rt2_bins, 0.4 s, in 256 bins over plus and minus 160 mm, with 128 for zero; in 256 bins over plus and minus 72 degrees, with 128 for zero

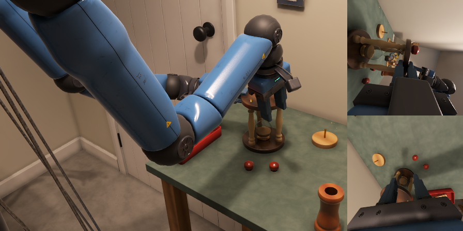R 575 -132 171, 22 6 -97, -98 2 -22, 42. L 608 4 146, 45 -89 0, 0 0 100, 13. Base. Camera -96 -718 718, 46 72 -52, 79 -60 -12

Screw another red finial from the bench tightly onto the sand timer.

0 123 122 99 124 135 155 142 128 128 128 128 128 128 254 128 128 128
